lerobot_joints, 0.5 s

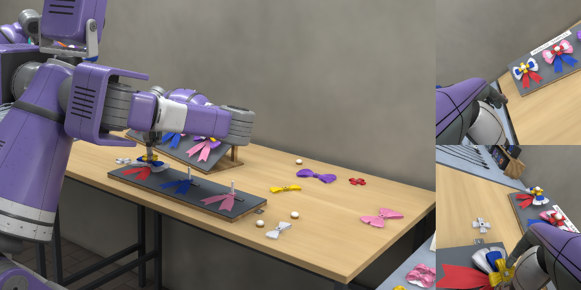R joints 105 32 -87 126 46 -69 54, 424 37 67, 0 0 -100, 72 69 0, 14, tips 15 26 125, 15 66 126, 7 44 72, -10 40 64. L joints 27 72 43 129 80 -99 26, 388 381 249, 0 0 -100, -100 0 0, 96, tips 15 12 123, 21 -106 124, 4 -106 125, -13 -107 122. Torso joints 367. Base. Camera -835 -1191 690, 75 58 -32, 62 -79 3
{"right_j1.pos": 105.0, "right_j2.pos": 32.4, "right_j3.pos": -87.5, "right_j4.pos": 126.1, "right_j5.pos": 46.4, "right_j6.pos": -69.4, "right_j7.pos": 53.8, "right_grip.pos": 15, "right_thumb_x.pos": 15.0, "right_thumb_y.pos": 25.6, "right_thumb_z.pos": 124.7, "right_index_x.pos": 14.8, "right_index_y.pos": 65.6, "right_index_z.pos": 125.6, "right_middle_x.pos": 6.7, "right_middle_y.pos": 43.8, "right_middle_z.pos": 72.1, "right_ring_x.pos": -10.0, "right_ring_y.pos": 40.1, "right_ring_z.pos": 63.9, "left_j1.pos": 26.8, "left_j2.pos": 71.8, "left_j3.pos": 43.2, "left_j4.pos": 129.1, "left_j5.pos": 79.8, "left_j6.pos": -99.1, "left_j7.pos": 26.1, "left_grip.pos": 100, "left_thumb_x.pos": 15.0, "left_thumb_y.pos": 12.0, "left_thumb_z.pos": 123.1, "left_index_x.pos": 21.1, "left_index_y.pos": -105.7, "left_index_z.pos": 124.2, "left_middle_x.pos": 4.0, "left_middle_y.pos": -106.2, "left_middle_z.pos": 125.3, "left_ring_x.pos": -12.6, "left_ring_y.pos": -106.9, "left_ring_z.pos": 121.5, "t1.pos": 367.5, "forward.pos": 0.0, "left.pos": 0.0, "turn_left.pos": 0.0}

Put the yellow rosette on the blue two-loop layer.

{"right_j1.pos": 104.9, "right_j2.pos": 32.4, "right_j3.pos": -87.5, "right_j4.pos": 126.0, "right_j5.pos": 46.4, "right_j6.pos": -69.3, "right_j7.pos": 53.7, "right_grip.pos": 24, "right_thumb_x.pos": 14.9, "right_thumb_y.pos": 18.8, "right_thumb_z.pos": 124.8, "right_index_x.pos": 15.0, "right_index_y.pos": 73.8, "right_index_z.pos": 125.6, "right_middle_x.pos": 6.6, "right_middle_y.pos": 43.7, "right_middle_z.pos": 71.9, "right_ring_x.pos": -10.0, "right_ring_y.pos": 40.1, "right_ring_z.pos": 63.8, "left_j1.pos": 26.8, "left_j2.pos": 71.8, "left_j3.pos": 43.2, "left_j4.pos": 129.1, "left_j5.pos": 79.8, "left_j6.pos": -99.1, "left_j7.pos": 26.0, "left_grip.pos": 100, "left_thumb_x.pos": 15.0, "left_thumb_y.pos": 12.0, "left_thumb_z.pos": 123.1, "left_index_x.pos": 21.1, "left_index_y.pos": -105.7, "left_index_z.pos": 124.2, "left_middle_x.pos": 4.0, "left_middle_y.pos": -106.2, "left_middle_z.pos": 125.3, "left_ring_x.pos": -12.6, "left_ring_y.pos": -106.9, "left_ring_z.pos": 121.5, "t1.pos": 367.5, "forward.pos": 0.0, "left.pos": 0.0, "turn_left.pos": 0.0}
